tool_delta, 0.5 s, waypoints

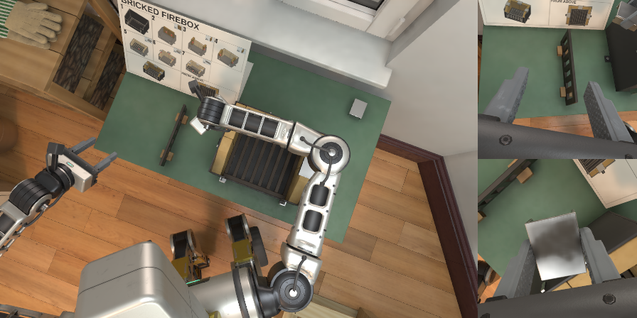R -99 988 221, -13 98 15, 72 -1 69, 46. L -364 860 110, 40 72 57, 82 -1 -57, 59. Base. Camera 1184, -1 100 10, 100 1 0

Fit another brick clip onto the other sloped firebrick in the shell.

R464502487488499565490 L500500500 B500500500
